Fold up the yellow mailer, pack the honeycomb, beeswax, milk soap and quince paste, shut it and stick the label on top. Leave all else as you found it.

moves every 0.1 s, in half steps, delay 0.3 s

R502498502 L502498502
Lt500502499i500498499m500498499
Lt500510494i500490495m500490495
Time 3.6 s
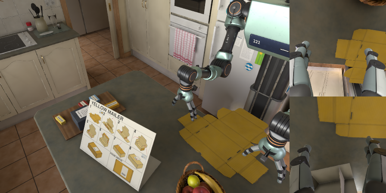C538 R546694457500600500563500423126t500425646i512574647m488574647e603660507 L612690370500600500437500577126t500575645i512426647m488426647e670658419

Lt500519488i500480489m500480489
Lt500522483i500476484m500476484
Lt500517486i500481487m500481487
hold
Lt500504496i500496496m500496496
hold
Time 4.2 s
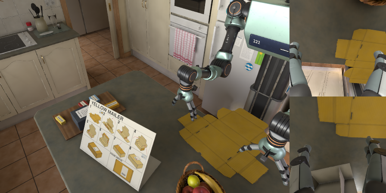C538 R546694457500600500563500423126t500425646i512574647m488574647e603660507 L612690370500600500436500577126t500599628i512400631m488400631e670657419

hold
Rt500498499i500503499m500503499
Rt500490494i500510495m500510495
Rt500481487i500520488m500520488
Rt500477483i500524485m500524485
Rt500482485i500519486m500519486
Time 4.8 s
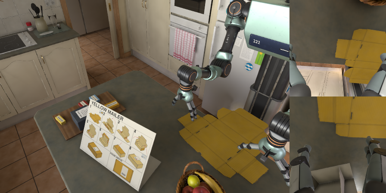C538 R546694457500600500563500423126t500422644i512577645m488577645e603660507 L612690370500600500436500577126t500602626i512399630m488399630e670657419

hold
Rt500496496i500504496m500504496
Rt500499499
Rt500500501i500499500m500499500 Lt500499501i500501501m500501501
R498492498494512499500t500509508i500489507m500489507 L502488519509500514500t500495505i500506504m500506504
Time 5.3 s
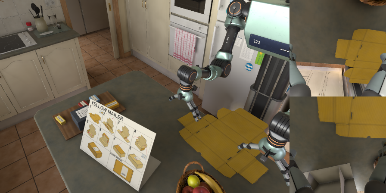C538 R546694457500600500563500423126t500398626i512601630m488601630e603660507 L612690370500600500436500577126t500602626i512399630m488399630e670658419

R496482491487530495500t500512510i500487508m500487508 L501474543523498537500
R492476488482544488500t500512510i500488508m500488508 L502464560534498546500t500495505i500505503m500505503
R493474486478550479500t500513509i500490507m500490507 L502458570543502537500t500494505i500505502m500505502
R489474485479552471500t500513509i500488508m500488508 L499458573547504530500t500493505i500504502m500504502
R485474485483550464500t500513508i500487507m500487507 L496458573548504526500t500493505i500504503m500504503
R483474484488548459500t500511505i500487505m500487505 L495458575547504528500t500495504i500505504m500505504
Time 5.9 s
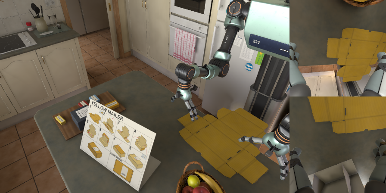C538 R545690455505599490543488410126t500410636i512587638m488587638e598659511 L612685380476595518439471574126t500596631i512406634m488406634e683661415

R485474485496548458500t500510502i500488502m500488502 L497458575547504532500t500496503i500505504m500505504
R491474486502546462500i500488501m500488501 L500466561539502530500t500496503i500506504m500506504
R493472484505544464500t500504500i500488500m500488500 L503480535523500519500t500495503i500506504m500506504
R491474484509542465500t500503500i500488500m500488500 L503490515511500508500t500495503i500506504m500506504
R489474484511542467500t500510500i500489500m500489500 L501496506t500496502i500505503m500505503
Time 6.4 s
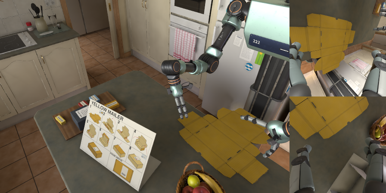C538 R541683449531591471486475404119t500430646i512566647m488566647e583652514 L610673401454568556457427553126t500587638i512414639m488414639e696662413

R489476484508544471500t500510500i500488500m500488500 Lt500497502i500505503m500505503
R489476484502546472500t500510500i500490500m500490500 Lt500498502i500505503m500505503
R491474486497550473500t500509500i500495500m500495500 Lt500498502i500505503m500505503
R493472486497550475500t500509500i500497500m500497500 Lt500496502i500505502m500505502
R496478491496540479500t500509500i500498500m500498500 Lt500495503i500506502m500506502
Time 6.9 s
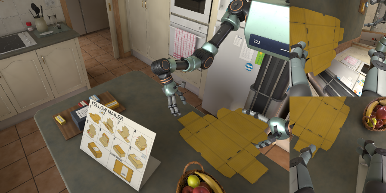C538 R538676443543582462444491418089t500442646i512548647m488548647e576645513 L610672402451564560459423549126t500581642i512422644m488422644e698662414

R499488496498522487500t500499500i500497500m500497500 Lt500495503i500505501m500505501
Rt500507500i500491500m500491500 Lt500496501i500506500m500506500
Rt500504500i500499500m500499500 Lt500495501i500505500m500505500
R502498500t500507500i500497500m500497500 Lt500496500i500505500m500505500
Rt500501500i500504500m500504500 Lt500495500i500505500m500505500
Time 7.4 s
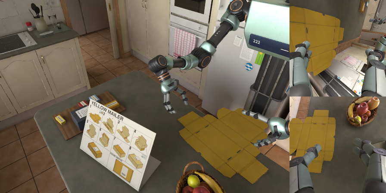C538 R537672441542574448422501437075t500450646i512543647m488543647e575647516 L610672403451564559459423550126t500575645i512430647m488430647e698662414

Lt500496500i500505500m500505500
R503496505 L503496505t500496500i500504500m500504500
R505496505 L503496505t500496500i500504500m500504500
Lt500496500i500504500m500504500
R502498502 Lt500496500i500504500m500504500
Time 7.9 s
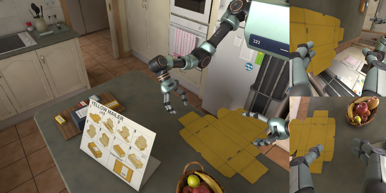C538 R537672441542574448423500437072t500455646i512544647m488544647e575647516 L610672403451564559459423550113t500568646i512438647m488438647e698662414

Lt500496500i500505500m500505500
Lt500496500i500505500m500505500
Lt500496500i500505500m500505500 B498502498
Lt500496500i500505500m500505500 B490510491
Lt500496500i500505500m500505500 B479521481
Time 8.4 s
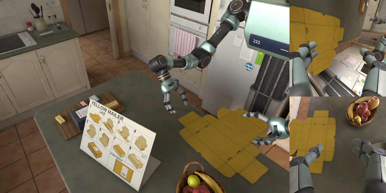C538 R537672441542574448423500437072t500455646i512544647m488544647e575647517 L610672403451564559459423550099t500561646i512445647m488445647e698662414

Lt500496500i500505500m500505500 B472529473
Lt500496500i500505500m500505500 B471530472
Lt500496500i500505500m500505500 B477523479
Lt500495500i500505500m500505500 B488512490
Lt500495500i500505500m500505500
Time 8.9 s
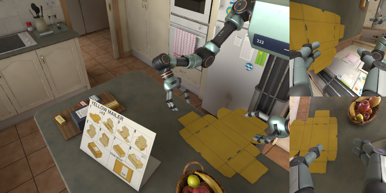C538 R545672449539574446419501442072t500455646i512544647m488544647e591648522 L616672406455564562462423552087t500556646i512451647m488451647e707662411

L477504503t500495500i500505500m500505500
Lt500496500i500505500m500505500
Lt500496500i500505500m500505500
Lt500496500i500505500m500505500
Lt500496500i500505500m500505500
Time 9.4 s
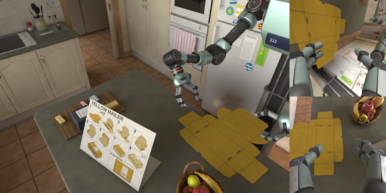C538 R548673451538574445417501444072t500455646i512544647m488544647e595647523 L618672406457564564464423553072t500548646i512459647m488459647e707662410

R508494500500500502500 Lt500496500i500505500m500505500
Lt500496500i500505500m500505500
Lt500495500i500505500m500505500
Lt500495500i500505500m500505500
R504502503 L504502503t500495500i500505500m500505500
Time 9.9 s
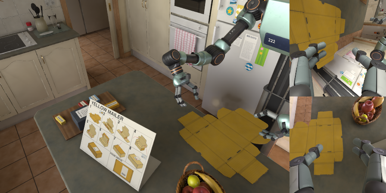C538 R552671451537575445417500444072t500455646i512544647m488544647e595647523 L621672406457564564464423553059t500542646i512466647m488466647e708662410

R507512504e500516500 L507514504t500495500i500505500m500505500e498516500
R507528504e498532498 L507530504t500495500i500505500m500505500e496534499
R504542503e498540498 L504542501t500495500i500505500m500505500e496544501
R498548500e498540498 L498546500t500494500i500505500m500505500e496542501
R498542500e498538498 L498542500t500494500i500505500m500505500e496540501
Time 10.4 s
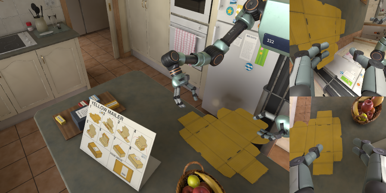C538 R551674451537575445417500444072t500455646i512544647m488544647e596651523 L620675407457564564464423553046t500536646i512473647m488473647e709666410

R502528502e496534497 L500530502t500494500i500505500m500505500e495538497
R504510503 L504510503t500494500i500505500m500505500
Lt500494500i500505500m500505500
R504496503 Lt500494500i500505500m500505500
Lt500494500i500505500m500505500
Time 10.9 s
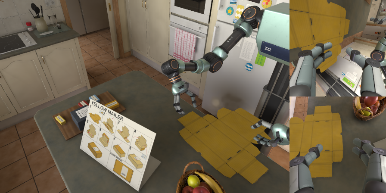C538 R551685451538575445417500444072t500455646i512544647m488544647e595661523 L620685407457564564464423553028t500526646i512481647m488481647e709676410

Lt500494500i500505500m500505500
Lt500494500i500505500m500505500
Lt500494500i500505500m500505500
Lt500494500i500506500m500506500
Lt500494500i500506500m500506500
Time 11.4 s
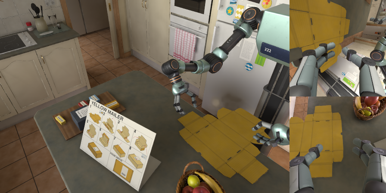C538 R551685451537575445417500444072t500455646i512544647m488544647e596660523 L620685407457564564464423553013t500518646i512488647m488488647e709675410

R504502501502500500500 L505500505t500494500
R507530487513498498500 L517518528t500494500
R512562472527498499500 L532540553t500494497i500505498m500505498
R518580463533496498500 L540550565t500489494i500509496m500509496
R518580461535496499500 L541552568t500485492i500512494m500512494
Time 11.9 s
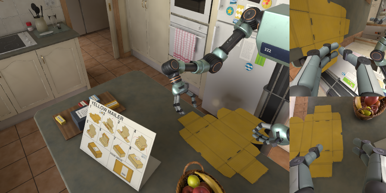C538 R551688450538576448418503443072t500455646i512544647m488544647e596660521 L622687409457564564464423553000t500508646i512495647m488495647e711676411

R516564471528498502500 L534540554t500484491i500513493m500513493
R512544482518500504500 L523528539t500491496i500507497m500507497
R507538487514500503500 L518522532t500498499i500502499m500502499
R505534487514500503500 L518522532t500501500i500499500m500499500
R508538489513502505500 L521526537
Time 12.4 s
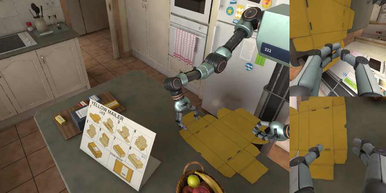C538 R555705442540586469419518444072t500455646i512544647m488544647e596650506 L630698423457564563464423553000t500503644i512498645m488498645e722682425

R514550491508504510500 L530538553
R513560495502504513500 L540548565i500501500m500501500
R514560503498504510500 L543550570
R509548506496504507500 L543552572
R507528506 L541554571
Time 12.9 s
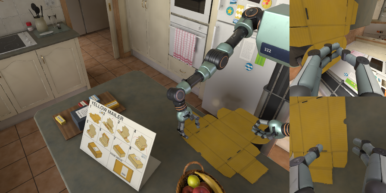C538 R556718438536591478417519447072t500455646i512544647m488544647e595643501 L636706433457564564464423553000t500505644i512497646m488497646e731684438

R502508502 L539552569t500498499i500502499m500502499
R502500502 L539552567
L535548558t500498500
L525540540
L514534521
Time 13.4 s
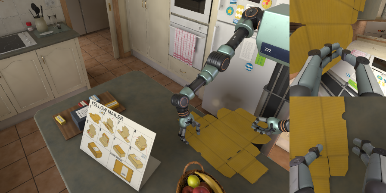C538 R557727439531592476416515448072t500455646i512544647m488544647e596644501 L647721452457564564464423553000t500505644i512497646m488497646e740681461

L505528507
L502526500
L502524498
L502524500
L502524502498500500500
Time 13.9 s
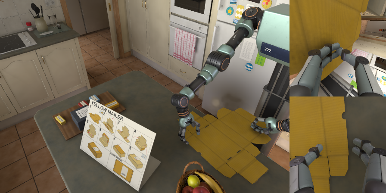C538 R557727439531592476416515448072t500455646i512544647m488544647e596645501 L651732459457564564464423553000t500505645i512497646m488497646e741680467

L502520502
L502510500
hold
hold
hold
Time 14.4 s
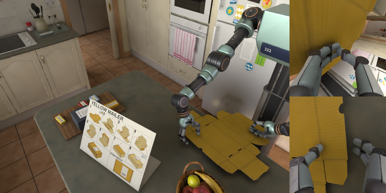C538 R557727439531592476416515448072t500455646i512544647m488544647e596645501 L651737459457564563464423553000t500505645i512497646m488497646e740680466

hold
hold
L500500500
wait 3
R504498503
R509500506502498498500
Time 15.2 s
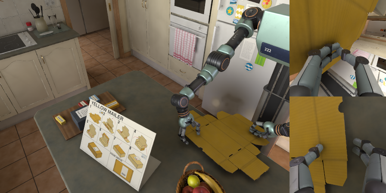C538 R557727439531592476416515448072t500455646i512544647m488544647e596645501 L651738459457565563464424553000t500505645i512497646m488497646e740680466

R516504511503498496500
R520504514503498495500
R523502517504496493500
R523498517506496491500
R525498517506496489500
R518496512
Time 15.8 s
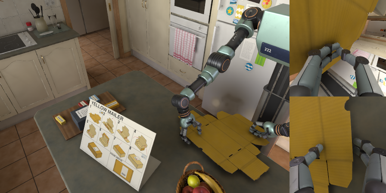C538 R561728441535591479417520447072t500455646i512544647m488544647e598648502 L651738459457565563464424553000t500505645i512497646m488497646e740680466

R507496506500498498500
hold
hold
hold
L500478500
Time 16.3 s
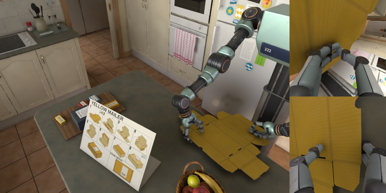C538 R564728443540590482420525446073t500455646i512545647m488544647e597647502 L651738459457565563464424553000t500505645i512497646m488497646e740680466

L496456497
L495448497
L493450496
L487454493
L478460487
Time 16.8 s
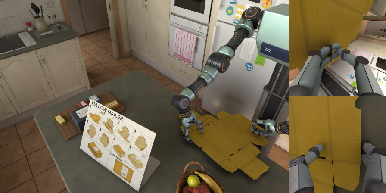C538 R564728443540590482420525446073t500455646i512545647m488544647e597647502 L650730458457565563464424554000t500505645i512497646m488497646e740680466

L456474475
L434486462
L423496458
L417498455
L417496455
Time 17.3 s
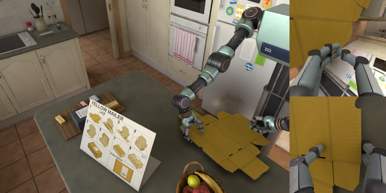C538 R564728443540590482420525446073t500455646i512545647m488544647e597647502 L639722452457565563464424553000t500505645i512497646m488497646e731684461

L421498456
L422498454
L425500456
L438506463
L455514472
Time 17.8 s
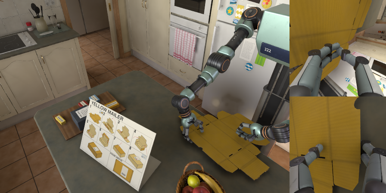C538 R564728443540590482420525446073t500455646i512545647m488544647e597647502 L618722440457564564464423553000t500505645i512497646m488497646e709686448

L475522481
L488526489
L497528493
L499530494
L499532494t500499499i500501500
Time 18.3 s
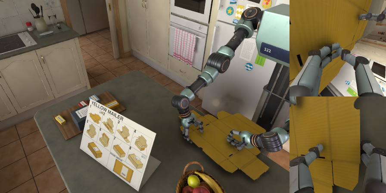C538 R564728443540590482420525446073t500455646i512545647m488544647e598648502 L607727433457564564464423553000t500505645i512497646m488497646e698683440

R504496503 L497532495m500501500
Ri500497500 L498524498
Li500496501
Rm500499500 Li500495501
Ri500495500 L500514500t500496498i500494501
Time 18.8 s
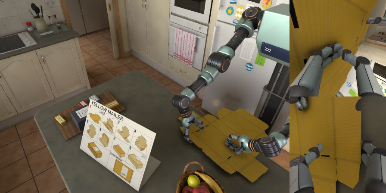C538 R564728444540590482420525446075t500455646i512547647m488545647e597647502 L607732432457565563464424554000t500509646i512503644m488502645e697683438

hold
Ri500494500m500498500 Lm500496501
R494490501496506499500 Lt500496499
R485476505488518498500i500494500 Lt500497499
R486466509485522495500i500494499 Li500493502
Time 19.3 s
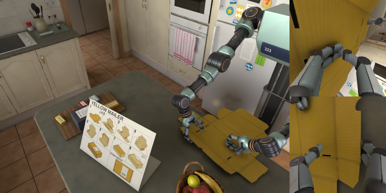C538 R564728444541590482420526446074t500455646i512546647m488545647e597647502 L606733432457565563464424554000t500509645i512503644m488502644e697683438

R505462515483514494500m500501500
R525462515478508496500m500501500
R543470519478506496500 Lm500495502
R551478520479504494500m500496500 Li500493502
R554488525475504493500m500494500 Li500493502
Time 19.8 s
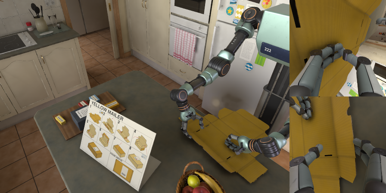C538 R565720446541584463414522454074t500455646i512543646m488548647e605663513 L606733432457565563464424554000t500509645i512503644m488502644e697683438

R554500527477502493500m500492500
R552512527485502495500i500498500m500490500 Lt500498498
R548522524m500489500 Li500493502m500495501
R537530520499500496500i500501501m500489500 Lt500498499
R523530517i500503501m500490500
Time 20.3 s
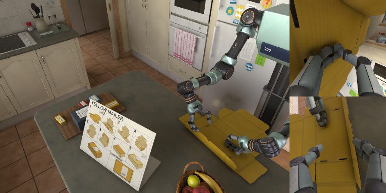C538 R578718453542574447413516454073t500455646i512540646m488549646e618677527 L606733432457565563464424554000t500509645i512502643m488502644e697683438

R515530515i500503500m500492500 Lm500494502
R511532516i500503500
R509536516
R508544520m500495501 Lt500498499
R508550522
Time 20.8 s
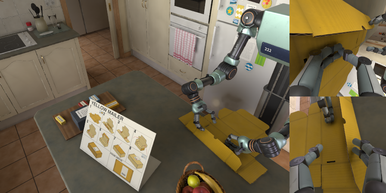C538 R583723456542573446413514453072t500455646i512544646m488544646e624680532 L606733432457565563464424554000t500509644i512502643m488502644e696683438

R509556524m500491502
R509556524m500487502 Li500492503
R512552523m500482502 Lt500499500
R512546521m500476502
Rm500472502 Lm500493502
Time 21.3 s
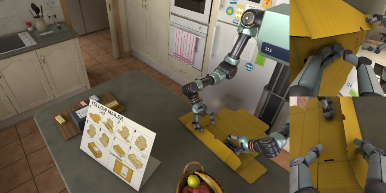C538 R582726458539573443413509452079t500455646i512544646m488557645e625681534 L606733432457564563464424554000t500509644i512502643m488502644e696683438

Rm500469502
Rm500467501
Rm500464501
Rm500462500
Rm500460499 Lt500499499
Rm500458498
Rm500457497
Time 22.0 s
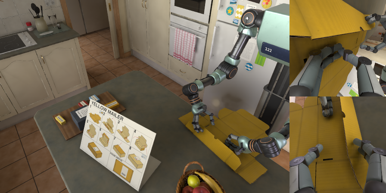C538 R582727458538573443413507451078t500455646i512544646m488556645e625681535 L606733432457564563464424554000t500510644i512502643m488502643e696683438

Rm500457496
Rm500461495
Rm500475497
Rm500485498
Rm500489499
Rm500492500
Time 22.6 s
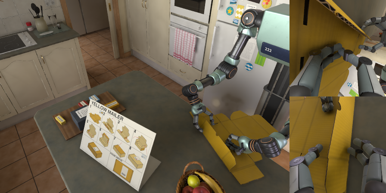C538 R582730460540574445413512453064t500455646i512544646m488528645e625681535 L607733431457565563464424554000t500510644i512502643m488502643e697683438

Rm500495501
Rm500498501
Rm500499501
Rm500501501
Rm500502501
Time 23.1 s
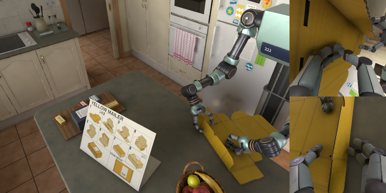C538 R582730460541574446413514453066t500455646i512544646m488530646e624681535 L607733431457565563464424554000t500510644i512502643m488502643e697683438

Rm500503501 Lm500493503
Rm500505502
Rm500506502
Rm500507502
Rm500508502
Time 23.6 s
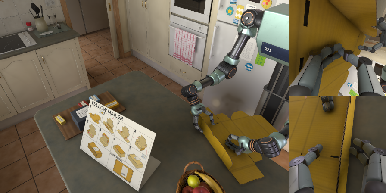C538 R583730460542573446413515453068t500455646i512544646m488536646e624681535 L607733431457565563464424554000t500510644i512502643m488502643e697683438

Rm500509502
Rm500510501
Rm500511501
Rm500512501
Rm500512501
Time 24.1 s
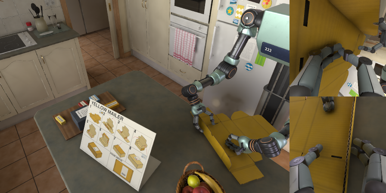C538 R583730460542573446413515453070t500455646i512544646m488538646e625681535 L607733431457565563464424554000t500510644i512501643m488502643e697683438

Rm500513501
Rm500514501
hold
Rm500515501
R500510498t500504499i500495500m500503501
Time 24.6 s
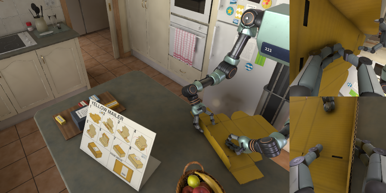C538 R584730461542573446413515453071t500455646i512544646m488541646e625681535 L607733431457565563464424554000t500510644i512501643m488501643e697683438

R500496498m500501501
R499484496t500505499i500499500
R495476493502502500500t500505500
R491476492504506503500t500505500m500500499
R488486489505510505500t500505501m500501500
